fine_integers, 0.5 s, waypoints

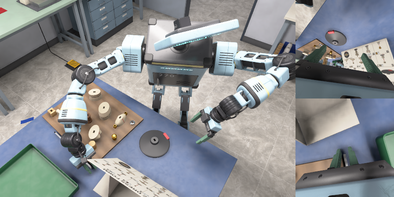R 657 -385 20, 24 35 -91, 82 -57 0, 22. L 489 110 201, 13 -55 -82, 98 21 1, 110. Base. Camera 1066 -51 1092, -64 -8 -76, -11 99 0
65703,-38497,2004,-25578,-13361,-5671,2200,48923,11003,20105,16505,20391,-5038,11000,0,0,0

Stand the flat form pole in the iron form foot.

68111,-40390,2092,-25589,-13366,-5685,2200,48918,11008,20110,16505,20389,-5039,11000,-1,0,-1
